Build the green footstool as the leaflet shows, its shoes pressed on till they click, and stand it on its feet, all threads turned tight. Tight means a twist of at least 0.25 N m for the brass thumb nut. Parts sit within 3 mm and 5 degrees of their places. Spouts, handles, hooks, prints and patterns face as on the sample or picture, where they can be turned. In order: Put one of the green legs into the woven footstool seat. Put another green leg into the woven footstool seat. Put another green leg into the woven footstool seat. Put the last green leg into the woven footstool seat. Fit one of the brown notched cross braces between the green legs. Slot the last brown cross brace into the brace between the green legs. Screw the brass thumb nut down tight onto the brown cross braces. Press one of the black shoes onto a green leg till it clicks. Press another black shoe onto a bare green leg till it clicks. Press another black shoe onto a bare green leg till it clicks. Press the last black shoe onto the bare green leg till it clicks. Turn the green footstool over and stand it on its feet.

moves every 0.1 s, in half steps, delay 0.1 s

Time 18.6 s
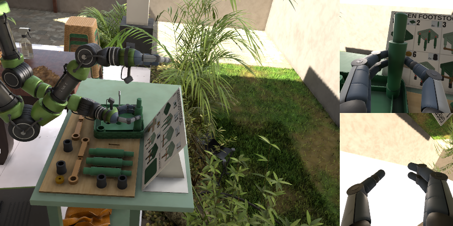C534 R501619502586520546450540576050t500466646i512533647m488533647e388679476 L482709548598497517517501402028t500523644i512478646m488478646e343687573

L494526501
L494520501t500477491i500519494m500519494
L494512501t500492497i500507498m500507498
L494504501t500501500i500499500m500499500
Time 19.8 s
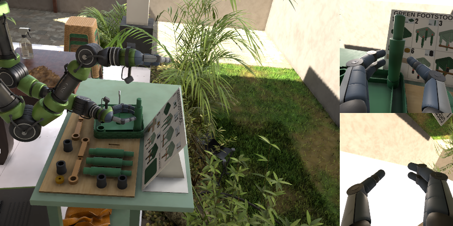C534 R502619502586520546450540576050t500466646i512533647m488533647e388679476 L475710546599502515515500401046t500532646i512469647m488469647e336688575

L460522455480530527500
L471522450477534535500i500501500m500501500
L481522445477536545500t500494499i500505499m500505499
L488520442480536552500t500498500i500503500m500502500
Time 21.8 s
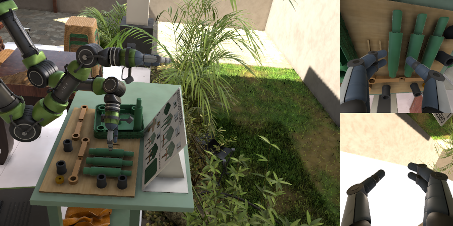C534 R502619502586520546450540576050t500466646i512533647m488533647e388679476 L459721508501599489502489401041t500530645i512472646m488471647e376675560

hold
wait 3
L498502499
hold
hold
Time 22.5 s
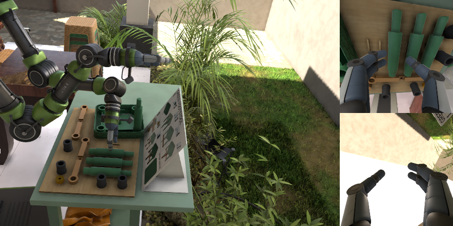C534 R502619502586520546450540576050t500466646i512533647m488533647e388679476 L459721507500599489501489401041t500530645i512472646m488471647e377674560

hold
hold
L498508499
L497516498
L496530499
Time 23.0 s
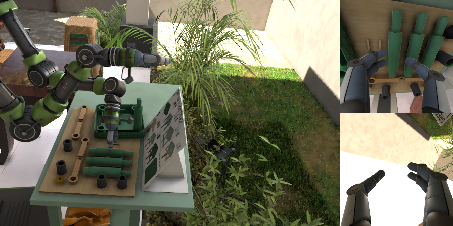C534 R502619502586520546450540576050t500466646i512533647m488533647e388679476 L459721508500599489501489401041t500530645i512472646m488471647e377675560

L497540501
L497546501
L497546501500498500500
L498540499
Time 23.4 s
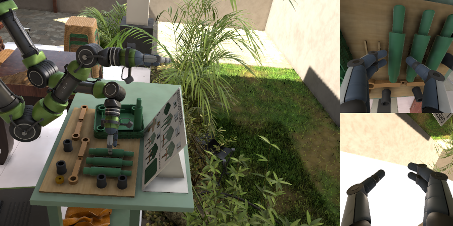C534 R502619502586520546450540576050t500466646i512533647m488533647e388679476 L459728508500599489501489401041t500530645i512472646m488471647e376675560

L498532499t500497500i500504500m500504500
L499522497t500496500i500505500m500505500
Lt500496500m500505500
Lt500496500i500505500m500505500
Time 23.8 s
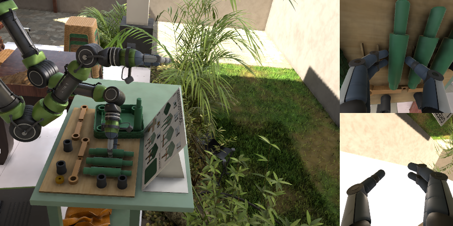C534 R502619502586520546450540576050t500466646i512533647m488533647e388679476 L459733508500599489502489401035t500527645i512475646m488475647e376675560

L497502498t500501500i500505500m500505500
Lt500496499i500503499m500504499
Lt500483495i500512496m500512496
Lt500472488i500520492m500520492
Lt500470486i500523491m500523491
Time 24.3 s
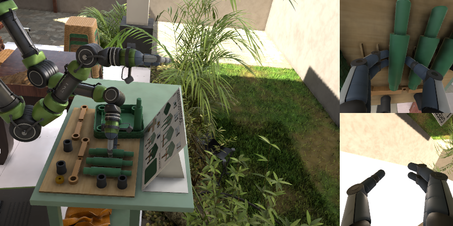C534 R502619502586520546450540576050t500466646i512533647m488533647e388679476 L458733508500599489502489401030t500525645i512478646m488478646e376675560

Lt500470486i500524491m500524490
Lt500472487
hold
hold
L498498499
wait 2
L500488500
L501476503501500498500
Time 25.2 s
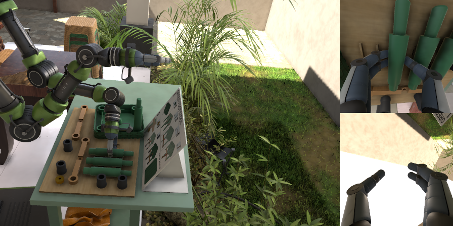C534 R502619502586520546450540576050t500466646i512533647m488533647e388679476 L458733508500599489502489401028t500523644i512478646m488478646e376675560

L504454512499502490500
L507434526499504480500
L514410548494506465500
L519394570490508450500
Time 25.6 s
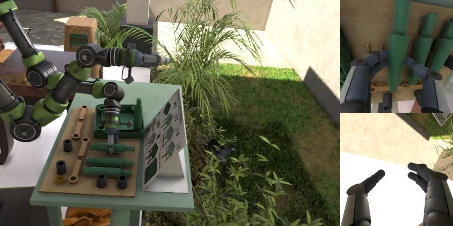C534 R502619502586520546449540576050t500466646i512533647m488533647e388679476 L459728509504599489501489401028t500523644i512478646m488478646e375676561

L520384585486510438500
L518378596485510432500
L515378601482508429500
L514382605484506427500
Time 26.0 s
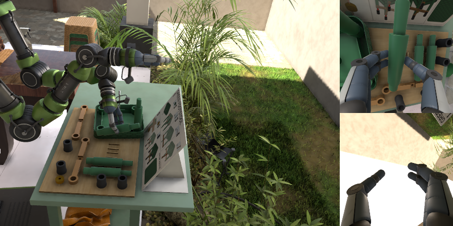C534 R502619502586520546449540576050t500466646i512533647m488533647e388680476 L464709523535591480491482402028t500523644i512478646m488478646e365681568

L517392612485504425500
L522402620487500425500
L528420629489496426500
L532438636491490427500
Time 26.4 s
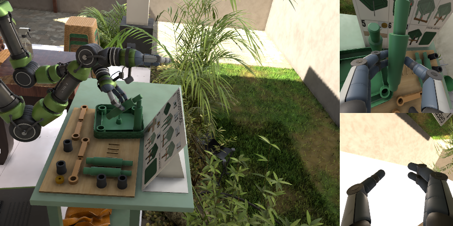C534 R502619502586520546449540576050t500466646i512533647m488533647e388680476 L468692541567569472481479404028t500523644i512478646m488478646e353685575

L537464644495484432500
L537490647498480434500
L533516646504476440500
L526540642507474442500
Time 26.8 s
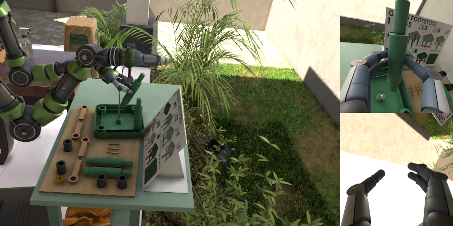C534 R502619502586520546449540576050t500466646i512533647m488533647e388679476 L474686563589539476481483403028t500523644i512478646m488478646e345687578

L513558629514474447500
L501572611516474451500
L492574585519478457500
L486572561516482465500
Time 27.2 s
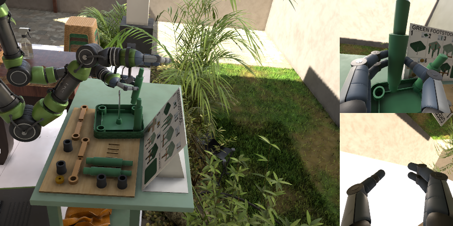C534 R502619502586520546449540576050t500466646i512533647m488533647e388679476 L477694583599513489490492401028t500523644i512478646m488478646e341687579

L487556534514488476500
L489540517
hold
L496510499
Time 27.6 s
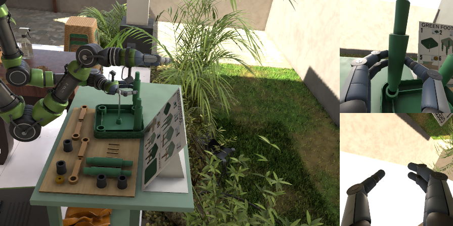C534 R502619502586520546450540576050t500466646i512533647m488533647e388679476 L476702589600501496496499400028t500523644i512478646m488478646e340687579

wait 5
L499496497501500498500
hold
Lt500473488i500525490m500525490
L498498496
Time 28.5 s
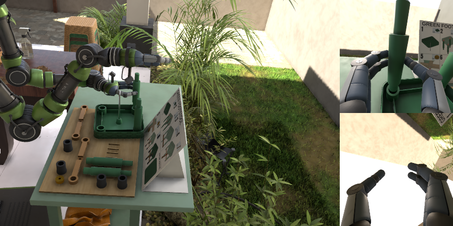C534 R502619502586520546450540576050t500466646i512533647m488533647e388679476 L475703589600500497497500400028t500523644i512478646m488478646e340687579

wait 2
L499500497
L499504497
L499510497
L498516499
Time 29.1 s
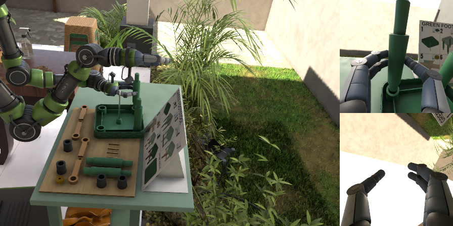C534 R502619502586520546450540576050t500466646i512533647m488533647e388679476 L476703589600500497497500400028t500523644i512478646m488478646e340687579

L498522499
L498528499
L498532499
L497538498
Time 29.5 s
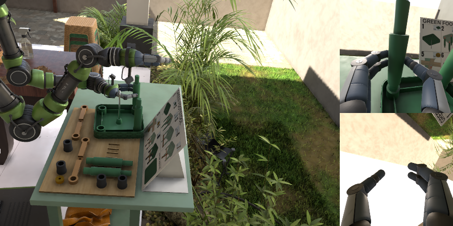C534 R502619502586520546450540576050t500466646i512533647m488533647e388679476 L476706589600499497497500400028t500523644i512478646m488478646e341687579

L497546498499500502500
L497550498
L498550496
L498540496
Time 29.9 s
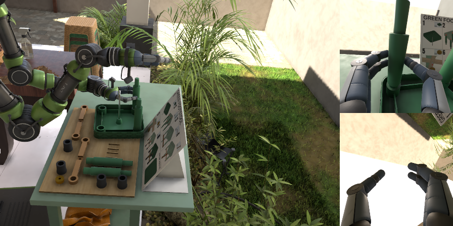C534 R501619502586520546450540576050t500466646i512533647m488533647e388679476 L476711589600498496496500400028t500523644i512478646m488478646e342687580

L498532496
hold
hold
Lt500471487i500524491m500524491
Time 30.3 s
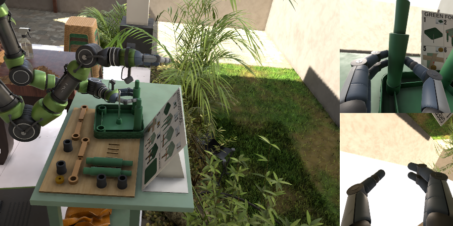C534 R501619502586520546450540576050t500466646i512533647m488533647e388679476 L476713589600498496496500400028t500523644i512478646m488478646e343687580

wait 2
L497514498
L495510497t500478492i500518494m500519494
L495504497t500492498i500506499m500507499
L495500497t500501500i500499500m500499500
L492500497t500502500i500498500m500498500
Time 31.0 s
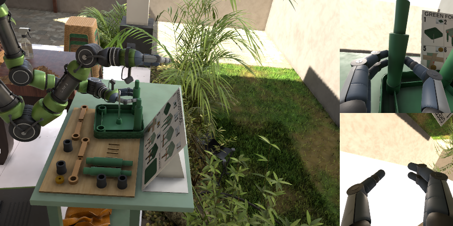C534 R502619502586520546450540576050t500466646i512533647m488533647e388679476 L476713589600499496496500400029t500523644i512477647m488477647e343687580

L489498498t500503500i500497500m500497500
L475496498t500503500i500497500m500497500
L462490499499502502500t500506501i500494500m500493500
L449474497497506505500m500495500
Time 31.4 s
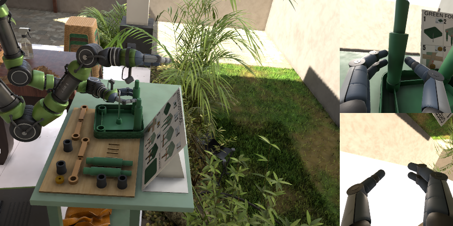C534 R502619502586520546450540576050t500466646i512533647m488533647e388680476 L474713589600500496496500400037t500527644i512473647m488473647e341687580

L445454497495512511500
L450424489496518521500
L460402481495524533500t500499500i500501499m500501499
L473392465499526542500t500495499i500505499m500505499
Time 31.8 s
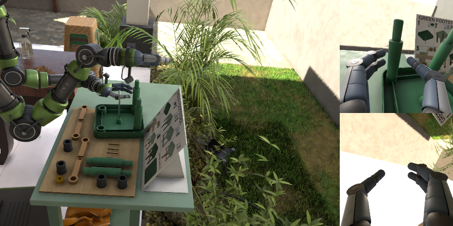C534 R502619502586520546450540576050t500466646i512533647m488533647e388679476 L466706589599507490490497401046t500532645i512469647m488469647e335688577

L483394450500526550500t500499500i500502500m500502500
L493406431504520555500t500494499i500504499m500505499
L503420411507516562500t500501500i500499500m500499500
L513442389508510565500
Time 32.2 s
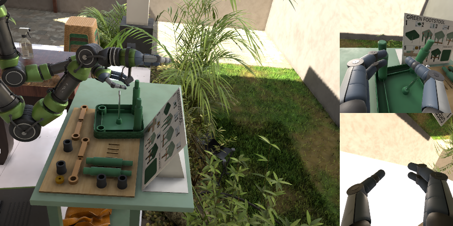C534 R502619502586520546450540576050t500466646i512533647m488533647e388679476 L464691581592532477479493403037t500527645i512473646m488473646e336688578

L521462370508506568500t500503501
L522490354505502568500i500499501
L521510344506498567500
L516532341506496564500
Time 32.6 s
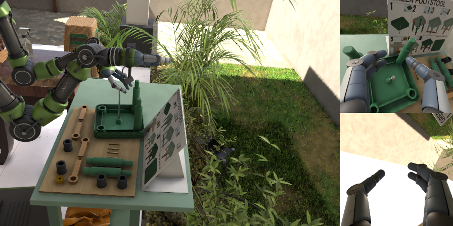C534 R502619502586520546450540576050t500466646i512533647m488533647e388679476 L467686561574563477478489403042t500530645i512471647m488471646e348686579

L509546341505494561500
L500560344505494558500
L492570349506492557500
L484578353508492553500
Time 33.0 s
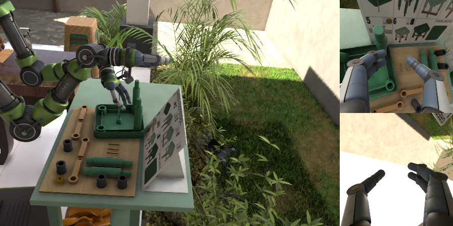C534 R502619502586520546450540576050t500466646i512533647m488533647e388679476 L468694538550584481485486402042t500530646i512471647m488471646e361683574

L478582356509492552500
L471586359509492549500
L467586361509492549500
L468584366506492545500
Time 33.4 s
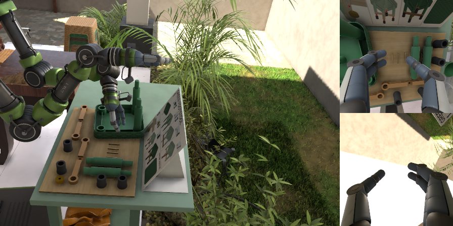C534 R502619502586520546450540576050t500466646i512533647m488533647e388679476 L465705518529595486492488401042t500530646i512471647m488471646e370679565

L471576373504492541500
L478560395501492534500
L484542420500494526500
L490524450
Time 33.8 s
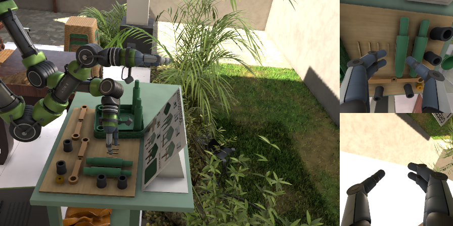C534 R502619502586520546450540576050t500466646i512533647m488533647e388679476 L460718499507599490499490400042t500530646i512471647m488471646e377673556

hold
hold
hold
hold
hold
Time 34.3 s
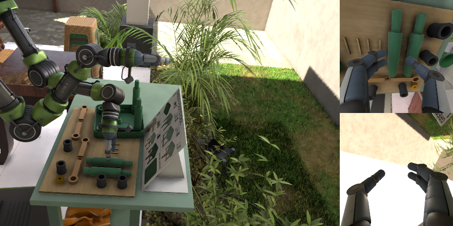C534 R502619502586520546450540576050t500466646i512533647m488533647e388679476 L459721493500599490502490401042t500530646i512471647m488471646e380671553

hold
hold
L498502499
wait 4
L498506499
L497514501
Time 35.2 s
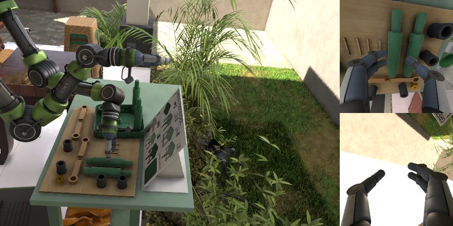C534 R502619502586520546450540576050t500466646i512533647m488533647e388679476 L459721493500599490502490401042t500530646i512471647m488471646e380671553

L497528501
L497538501500498500500
L497546501
L497548501
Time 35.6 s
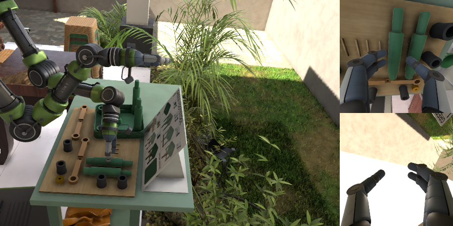C534 R502619502586520546450540576050t500466646i512533647m488533647e388679476 L459725493500599490502490401042t500530646i512471647m488471646e380671553

L497540501
L498532499t500496500i500505500m500503501
L498520499t500495500m500504501
L497512498t500495500i500506500m500505500
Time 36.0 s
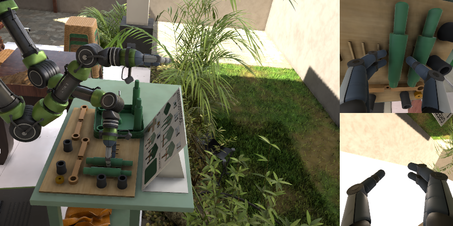C534 R502619502586520546450540576050t500466646i512533647m488533647e388679476 L459731494500599490502490401041t500529646i512472647m488471647e380671553

Lt500495500i500506500m500506500
Lt500500499i500506500m500506500
L498502499t500499500i500501500m500501500
Lt500487496i500509497m500509497
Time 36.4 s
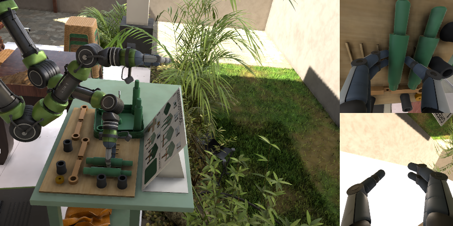C534 R502619502586520546450540576050t500466646i512533647m488533647e388679476 L459733494500599490502490401032t500525646i512477647m488476647e380671553

Lt500475490i500518493m500517493
Lt500468485i500525490m500524490
hold
hold
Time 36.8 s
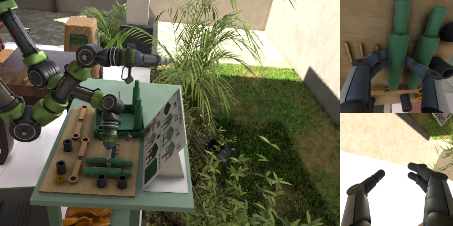C534 R502619502586520546450540576050t500466646i512533647m488533647e388680476 L459733494500599490502490401028t500523644i512478647m488478646e380671553

L498490499
L497478501498502499500
L496462509494506491500
L494450520489512481500
L488446540481520463500
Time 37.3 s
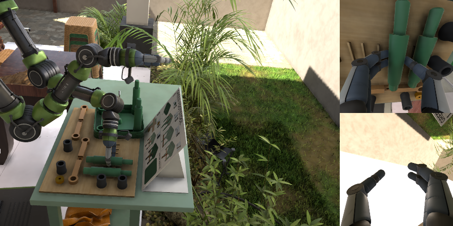C534 R502619502586520546449540576050t500466646i512533647m488533647e388680476 L459731494501599489501489401028t500523644i512478647m488478646e379672554

L484446557474528449500
L478450569468532436500
L475450577464532428500
L469448583464530424500
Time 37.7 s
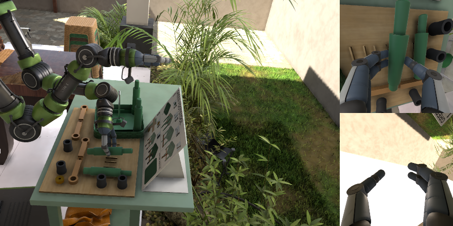C534 R502619502586520546449540576050t500466646i512533647m488533647e388680476 L458723501521595475485478404028t500523644i512478647m488478646e367680562

L465442585464526421500
L461438592466522418500
L457434594469520417500
L452436598472516415500
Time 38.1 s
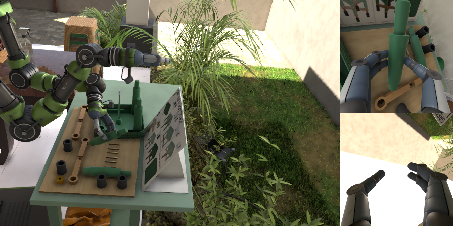C534 R502619502586520546449540576050t500466646i512533647m488533647e388679476 L454714514551573453461471413028t500523644i512478647m488478646e348686573

L449440598475514414500
L448452600478510414500
L449464596481506416500
L455484586485502425500
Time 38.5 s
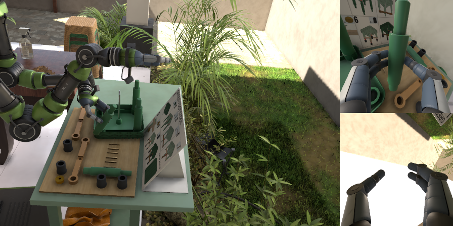C534 R502619502586520546449540576050t500466646i512533647m488533647e388679476 L448705527569542441444479420028t500523644i512478647m488478646e331688576

L464502570489498437500
L474512547494496455500
L484516528497496472500
hold
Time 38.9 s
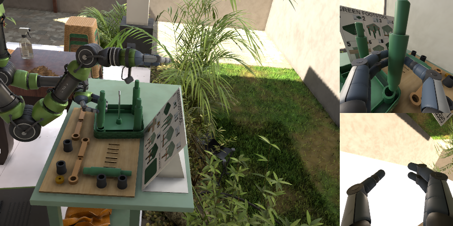C534 R502619502586520546449540576050t500466646i512533647m488533647e388679476 L441702541578505438438497422028t500523644i512478647m488478646e324688575

hold
hold
Lt500471487i500525489
hold
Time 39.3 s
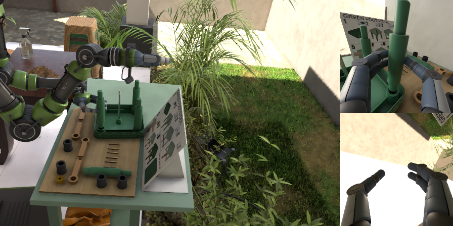C534 R502619502586520546450540576050t500466646i512533647m488533647e388679476 L440703543579500439439500421028t500523644i512478646m488478646e323688574

hold
L498502499
L498506499
L498512499499500502500
L497516501
L498522499
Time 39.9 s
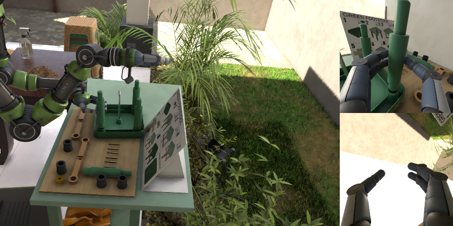C534 R502619502586520546450540576050t500466646i512533647m488533647e388679476 L440704543579500439439500421028t500523644i512478646m488478646e323688574

L498526499
L498532499
L497540498
L497546498
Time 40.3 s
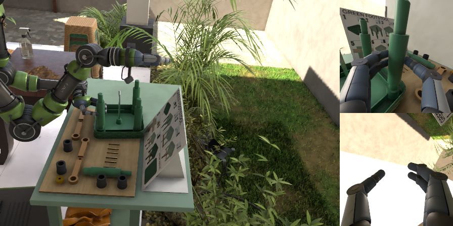C534 R502619502586520546450540576050t500466646i512533647m488533647e388679476 L440707543579500439439499421028t500523644i512478646m488478646e324688575

L497548498
L499542497
L499534497
hold
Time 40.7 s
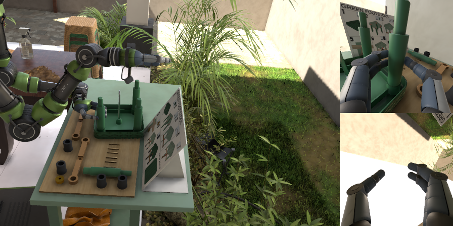C534 R502619502586520546450540576050t500466646i512533647m488533647e388679476 L440713544579499439439500421028t500523644i512478646m488478646e326688575

Lt500470486i500524490
hold
hold
L497514498
L497510498t500477491i500519494m500518494
